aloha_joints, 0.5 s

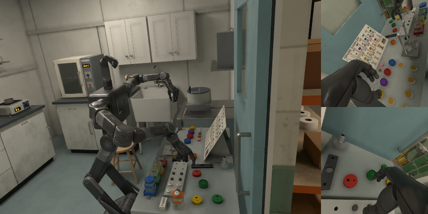R joints 77 43 -97 98 40 -74 92, 528 -225 115, -2 0 -100, 91 -41 -1, 77, tips 15 1 124, 24 92 126, 6 93 125, -10 40 66, -22 39 60. L joints 70 99 -64 112 113 -62 -29, 351 416 303, 0 0 -100, -77 64 0, 27, tips 15 -26 125, 24 -67 125, 6 -68 125, -10 -40 66, -21 -39 60. Torso joints 370. Base. Camera 720 -1376 867, -25 92 -32, 97 23 -10
[1.224, 1.724, -1.109, 1.959, 1.964, -1.079, -0.508, 0.28, 0.015, -0.026, 0.125, 0.024, -0.067, 0.125, 0.006, -0.068, 0.125, -0.010, -0.040, 0.066, -0.021, -0.039, 0.060, 1.347, 0.752, -1.699, 1.719, 0.702, -1.288, 1.601, 0.80, 0.015, 0.001, 0.124, 0.024, 0.092, 0.126, 0.006, 0.093, 0.125, -0.010, 0.040, 0.066, -0.022, 0.039, 0.060, 0.370, 0.000, 0.000, 0.000]

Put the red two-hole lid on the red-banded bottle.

[1.224, 1.724, -1.110, 1.961, 1.963, -1.077, -0.507, 0.28, 0.015, -0.026, 0.125, 0.024, -0.067, 0.125, 0.006, -0.068, 0.125, -0.010, -0.040, 0.066, -0.021, -0.039, 0.060, 1.287, 0.611, -1.754, 1.395, 0.740, -0.835, 1.205, 0.80, 0.015, 0.001, 0.125, 0.025, 0.092, 0.126, 0.007, 0.093, 0.126, -0.010, 0.040, 0.066, -0.022, 0.039, 0.060, 0.370, 0.000, 0.000, 0.000]
